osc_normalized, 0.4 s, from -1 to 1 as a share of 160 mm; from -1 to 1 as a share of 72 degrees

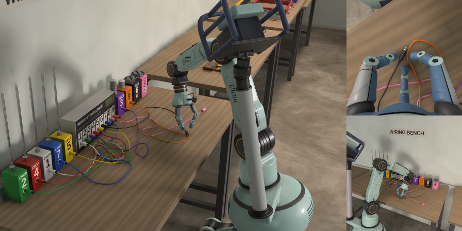R 299 -121 42, -29 28 -92, 86 49 -12, 30, tips 0 -23 147, 20 12 146, -20 12 147. Base. Camera -303 1617 1005, 32 -84 -45, -93 -37 3

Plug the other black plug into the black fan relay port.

[-0.037, 0.086, -0.095, -0.013, -0.008, 0.003, 0.57, 0.000, 0.000, 0.000, 0.000, 0.000, 0.000, 0.000, 0.000, 0.000, 0.000, 0.000, 0.000]
